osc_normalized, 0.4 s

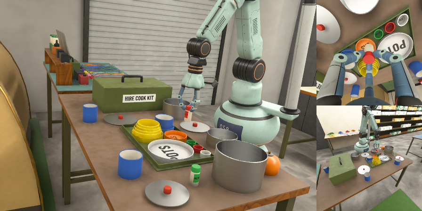R 351 -26 164, 2 -1 -100, 97 23 2, 24, tips 0 -21 147, 17 9 146, -18 10 147. Base. Camera 1221 709 490, -66 -70 -28, -75 66 9

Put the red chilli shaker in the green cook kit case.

[0.000, 0.000, 0.000, 0.000, 0.000, 0.000, 0.87, 0.000, 0.000, 0.000, 0.000, 0.000, 0.000, 0.000, 0.000, 0.000, 0.087, 0.321, -0.003]
